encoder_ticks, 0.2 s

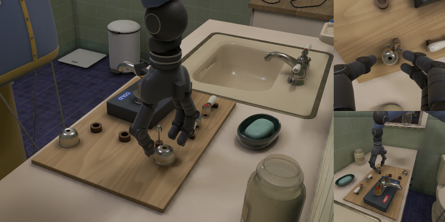R joints 117 29 -117 110 -69 17 99, 718 -102 66, 0 1 -100, 33 94 1, 52, tips 0 -38 176, 15 37 178, -15 37 178. Torso joints 539. Camera 1051 -683 543, -42 74 -52, 86 51 3
3374,2373,717,3304,1266,2237,3175,52,0,-38,176,15,37,178,-15,37,178,539

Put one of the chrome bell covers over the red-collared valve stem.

3356,2372,713,3303,1273,2218,3174,52,0,-39,176,15,37,178,-15,37,178,539
